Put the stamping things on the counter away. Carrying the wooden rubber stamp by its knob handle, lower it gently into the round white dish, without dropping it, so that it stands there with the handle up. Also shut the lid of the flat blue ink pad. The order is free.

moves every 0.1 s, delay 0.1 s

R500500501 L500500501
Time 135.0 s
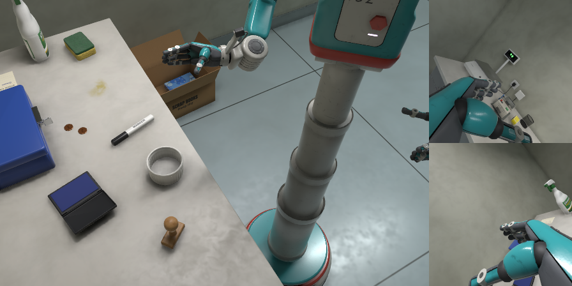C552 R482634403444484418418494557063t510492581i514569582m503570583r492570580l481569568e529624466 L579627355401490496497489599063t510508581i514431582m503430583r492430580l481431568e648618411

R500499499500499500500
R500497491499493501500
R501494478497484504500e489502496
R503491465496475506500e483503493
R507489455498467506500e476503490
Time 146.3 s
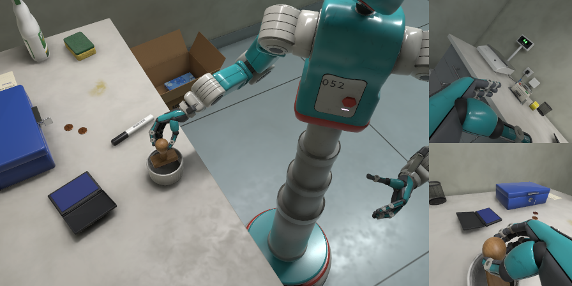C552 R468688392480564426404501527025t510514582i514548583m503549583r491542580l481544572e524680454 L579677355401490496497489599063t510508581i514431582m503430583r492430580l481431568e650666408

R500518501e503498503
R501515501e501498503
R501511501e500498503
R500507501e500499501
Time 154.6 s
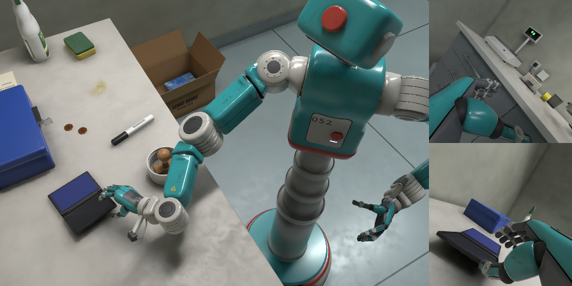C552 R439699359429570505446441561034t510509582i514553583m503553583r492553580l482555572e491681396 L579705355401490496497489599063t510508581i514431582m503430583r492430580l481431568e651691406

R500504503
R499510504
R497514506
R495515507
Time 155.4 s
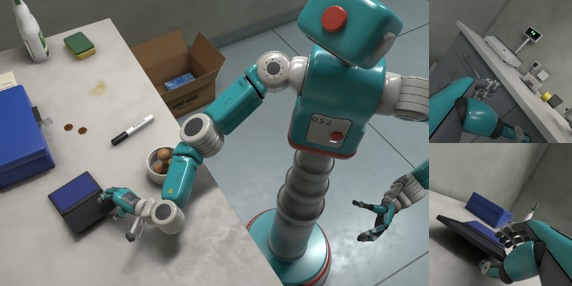C552 R436707362429570505446442561034t510509582i514553583m503553583r492553580l482555572e491684398 L579705355401490496497489599063t510508581i514431582m503430583r492430580l481431568e651691406

R498502505
hold
hold
Rt500505500i500495500m500495500r500495500l500496500
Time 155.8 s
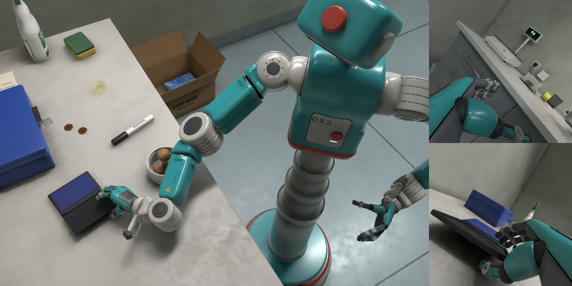C552 R435708364429570505446442561034t510509582i514553583m503553583r492553580l482555572e491684398 L579705355401490496497489599063t510508581i514431582m503430583r492430580l481431568e651691406

hold
Rt500505500i500495500m500495500r500495500l500496500
Rt500504500i500494500m500495500r500495500l500496500
Rt500504500i500494500m500495500r500495500
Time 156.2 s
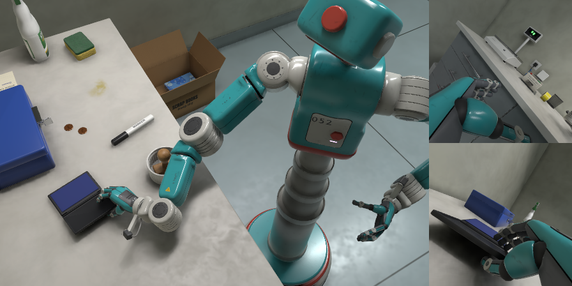C552 R435708364429570505446442561023t510514582i514548583m503548583r492548580l482550572e491684398 L579705355401490496497489599063t510508581i514431582m503430583r492430580l481431568e651691406

Rt500504500i500494500m500495500r500495500l500496500
Rt500504500i500494500m500495500r500495500l500496500
Rt500504500i500495500m500495500r500495500l500495500
Rt500502499i500498499m500500499r500499500l500491500
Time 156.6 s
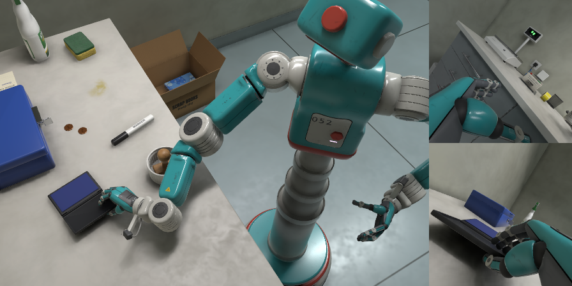C552 R435708364429570505446441561013t510518582i514539583m503541583r491543581l482544572e491684398 L579705355401490496497489599063t510508581i514431582m503430583r492430580l481431568e651691406

Rt500507498i500497499m500499499r500497499
Rt501513496i500496498m500497498r500496499
Rt501513496i500495498r500496499
Rt501512496i500495498m500496499
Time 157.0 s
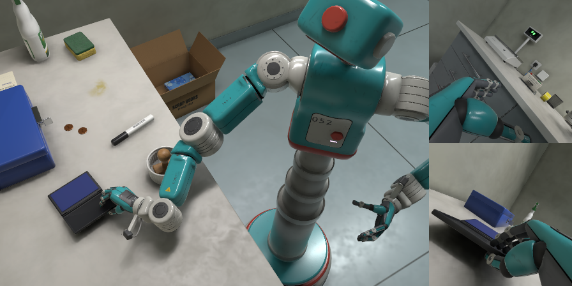C552 R435708364429570505446441560007t510522581i514536582m503542582r491544581l482537572e491684398 L579705355401490496497489599063t510508581i514431582m503430583r492430580l481431568e651691406

R500497503496500497500t501510497m500494498r501495498
R499494504492500494500t501509497
R497492505489500490500e489491511
R496491505487500488500r500497499
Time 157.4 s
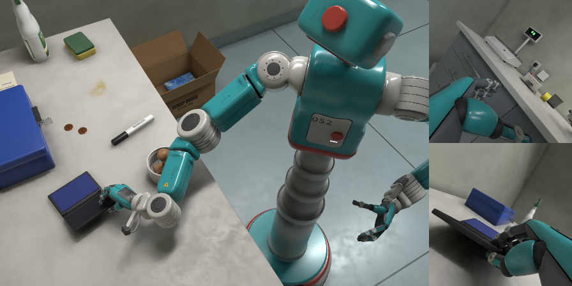C552 R435706364433574500443448564005t510523581i514536581m502542582r492543580l482537572e489684400 L579705355401490496497489599063t510508581i514431582m503430583r492430580l481431568e651691406

R496490506486500488500
R495490507486500488500
R495490508486500488500
R494490509486500488500i499495498m501494498l500499500
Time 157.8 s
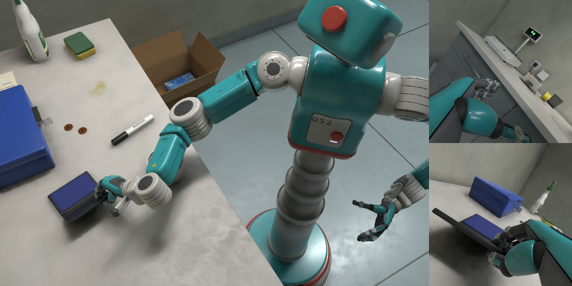C552 R433703366447583485436472572004t510524580i514535581m502541582r492542580l482537572e484680406 L579705355401490496497489599063t510508581i514431582m503430583r492430580l481431568e651691406

R494491509486500488500t501504499i499497499m501496498r500499500
R494492509487500488500m500497499
R493493510487500488500t501505499l500499500
R493494511486500488500
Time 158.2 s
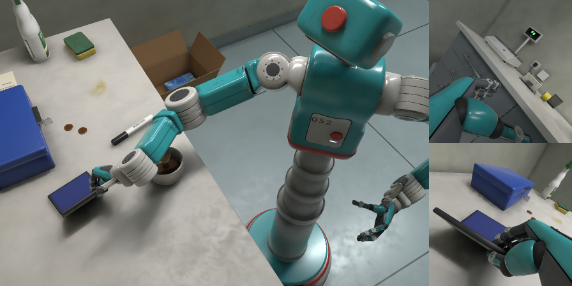C552 R430699369464587466434502575003t510524581i514535582m503539582r492541580l482536572e481676413 L578705355401490496497489599063t510508581i514431582m503430583r492430580l481431568e651691406

R493495511486500488500i500497499
R493496511487500489500i500496499l500499500
R493497510489500491500
R495498508491500492500
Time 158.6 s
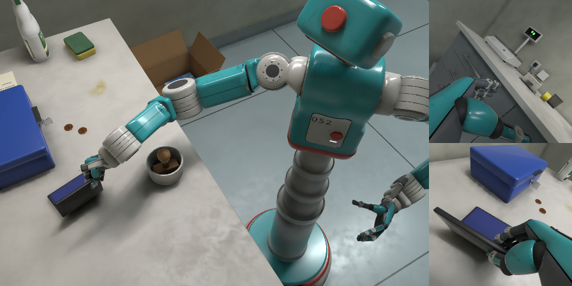C552 R427697373478583450436526572002t510524581i514535582m503538582r492541580l482535572e479674418 L578705355401490496497489599063t510508581i514431582m503430583r492430580l481431568e651691406

R498498505495500495500t500506498
R501499502498500499500i499495498
hold
hold
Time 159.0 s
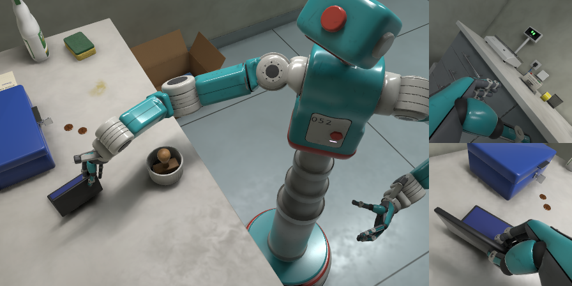C552 R426697374481582446437533571002t510524581i513535582m503538582r492541580l482534572e479673419 L578705355401490496497489599063t510508581i514431582m503430583r492430580l481431568e651691406

R501499501i500495498
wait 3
Rt501503499i500498499m500499500
Rt500499500i499500500m500499500
Rt500498500i500502500m500502500r500502500l500502500
Rt500496500i500504500m500505500r500505500l500504500
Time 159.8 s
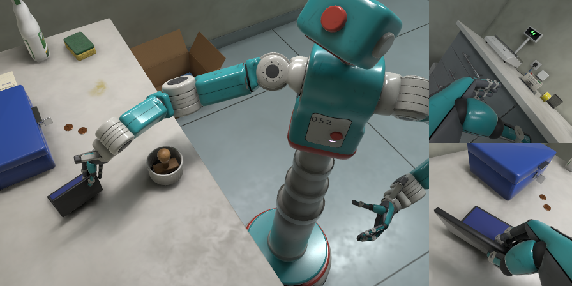C552 R426697374481582446437532571003t510523581i513536582m503538582r492541580l482534572e479673419 L578705355401490496497489599063t510508581i514431582m503430583r492430580l481431568e651691406

Rt500493500i500509500m500507500r500506500l500511500
Rt500494501i500509501m500506501r500503500l500510500
Rm500504501r500501500
Rt500498501l500505500
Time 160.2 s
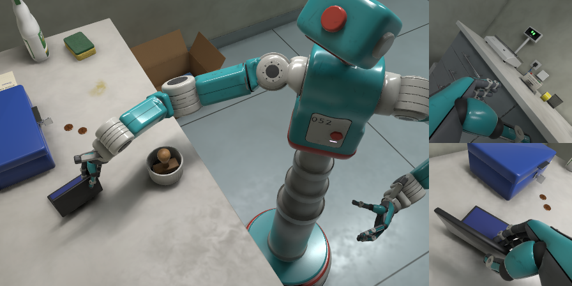C552 R426697373481582446437532571019t510516582i513545583m502545582r492547580l482545572e479673419 L578705355401490496497489599063t510508581i514431582m503430583r492430580l481431568e651691406

R500498503t500495500i501505500m500505500r500504500l500507500
R498497506
R494497511502500502500t500496500i501504500m500504500r500504500
R489498516505500504500i500502500
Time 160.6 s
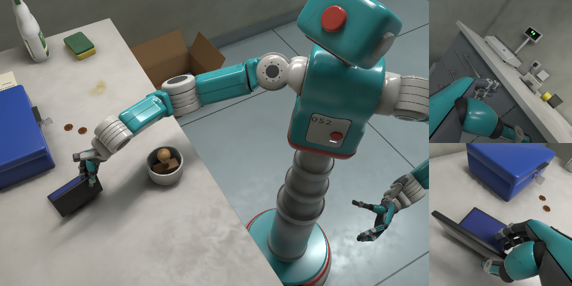C552 R424697376480582447437531571028t509512582i514550583m502550583r492550580l481552572e479673420 L578705355401490496497489599063t510508581i514431582m503430583r492430580l481431568e651691406

R486500519507500506500
R486503519509500508500
R486506519511500510500
R488510517512500511500
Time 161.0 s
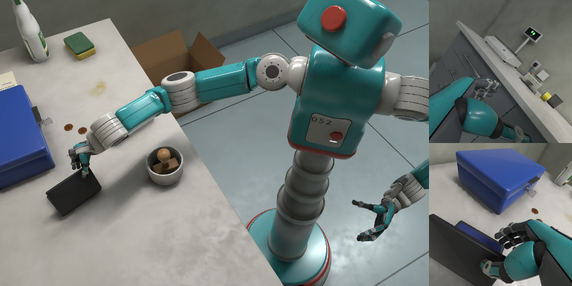C552 R418698382473585456435517574030t509511582i514551583m502551583r492551580l481552572e479672421 L578705355401490496497489599063t510508581i514431582m503430583r492430580l481431568e651691406

R490513514511500510500
R492515512509500507500
R495515509505500505500
R498512506
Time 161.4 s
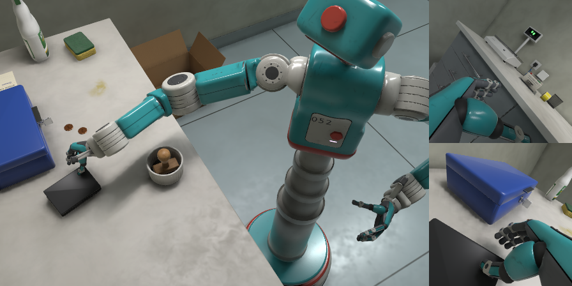C552 R413705388461587468433498575030t509511582i514551583m502551583r492551580l481552572e479674421 L578705355401490496497489599063t510508581i514431582m503430583r492430580l481431568e651691406

R499510504501500501500
R500510502
R501511501
R501511501
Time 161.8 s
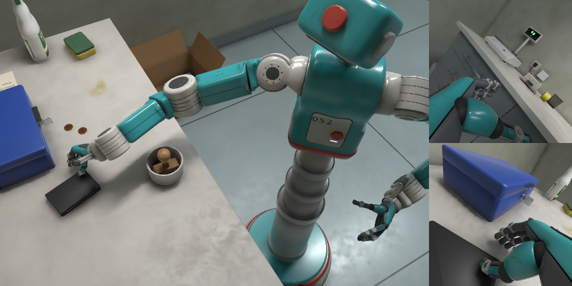C552 R413708389460586469433496574029t513511582i514551583m502551583r492551580l481552572e480676421 L579705355401489496497489599063t510508581i514431582m503430583r492430580l481431568e651691406

R499511500
Rt491498501
Rt491496501
Rt487495501
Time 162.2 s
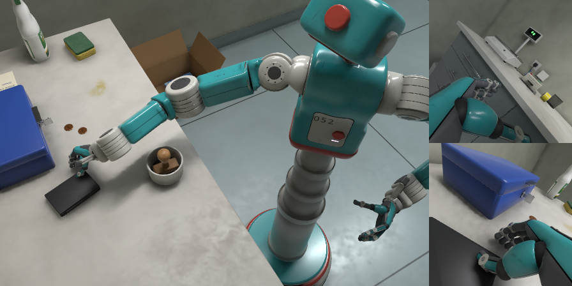C552 R413709390460586468433497574027t520514581i514551583m502551583r492551580l481552572e480676420 L579705355401489496497489599063t510508581i514431582m503430583r492430580l481431568e651691406

Rt485495501
Rt483494501
R500505500t482494501
R499502500t480494501
R499495501t478493500
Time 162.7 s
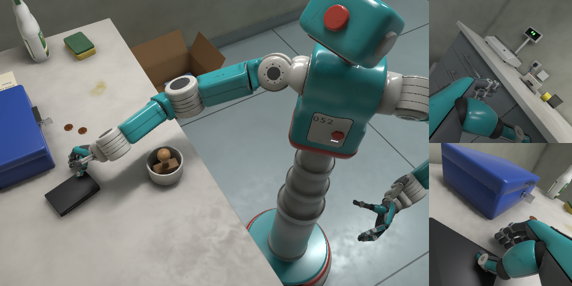C552 R412709390460586468433497575028t520513581i514551583m502551583r492551580l481552572e480676420 L579705355401489496497489599063t510508581i514431582m503430583r492430580l481431568e651691406

R500488502t477493499i500501500m500501500r500501500l500501500
R501480502t479495497
R503472502t492494498i500505500m500505500r500505500l500505500
R508466501t508498501
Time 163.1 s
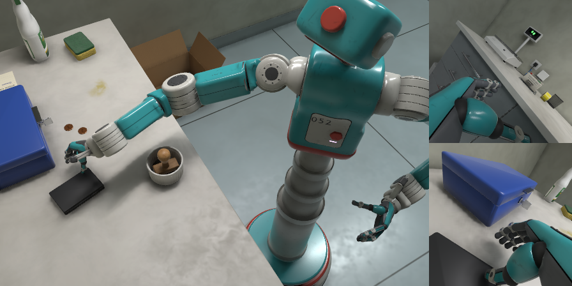C552 R412701390461587469434496575037t496506580i514553583m502553583r492553580l481554573e479673422 L578705355401490496497489599063t510508581i514431582m503430583r492430580l481431568e651691406

R513465500t513494502i500509500m500509500r500509500l501506499e497484511
R517467500t511495501i500507500m500507500r500507500l501506498
R519470500t506495500i500507500m500507500r500507500l500506497
R516476500t503496500i500504500m500505500r500504500l500505498
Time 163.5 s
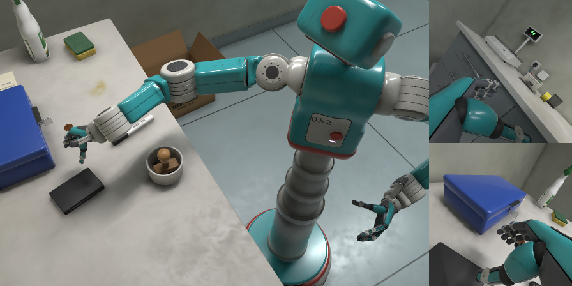C552 R418687389461587469433496575052t509500582i514562583m502562583r492562580l482562571e478667427 L578705355401490496497489599063t510508581i514431582m503430583r492430580l481431568e651691406

R511485500r500503500
R506492501
hold
hold
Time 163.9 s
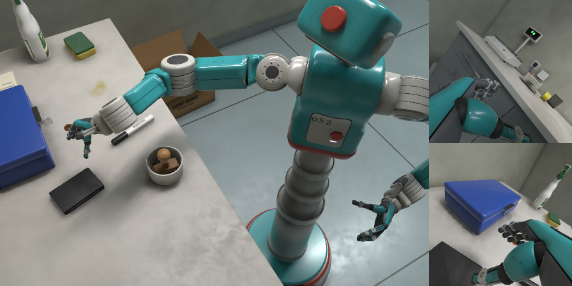C552 R420683389461587469433496575058t510497582i514564583m502565583r492565580l482565569e478665428 L578705355401490496497489599063t510508581i514431582m503430583r492430580l481431568e651691406

hold
hold
hold
R502500500
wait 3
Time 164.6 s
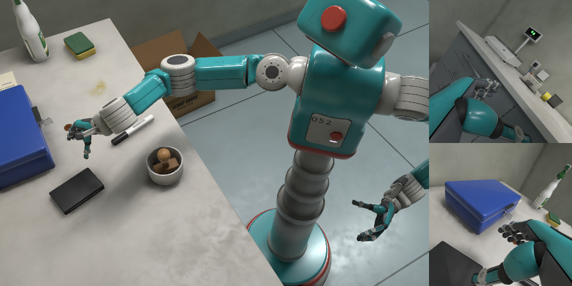C552 R421684389461587469433496575058t510497582i514564583m502565583r492565580l482565569e478666428 L578705355401490496497489599063t510508581i514431582m503430583r492430580l481431568e651691406

hold
hold
hold
hold
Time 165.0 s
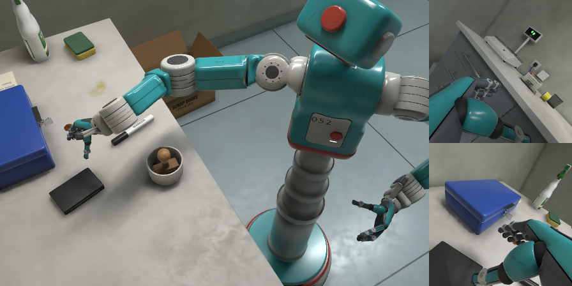C552 R421684389461587469433496575058t510497582i514564583m502565583r492565580l482565569e478666428 L578705355401490496497489599063t510508581i514431582m503430583r492430580l481431568e651691406

hold
hold
hold
hold
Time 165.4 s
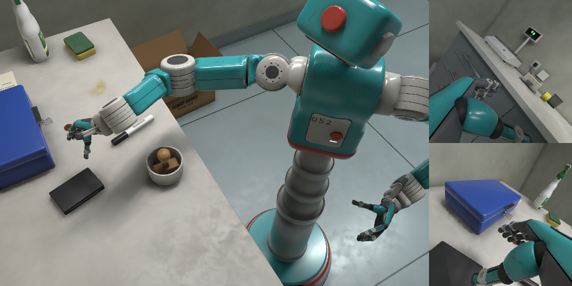C552 R421684389461587469433496575058t510497582i514564583m502565583r492565580l482565569e478666428 L578705355401490496497489599063t510508581i514431582m503430583r492430580l481431568e651691406

done
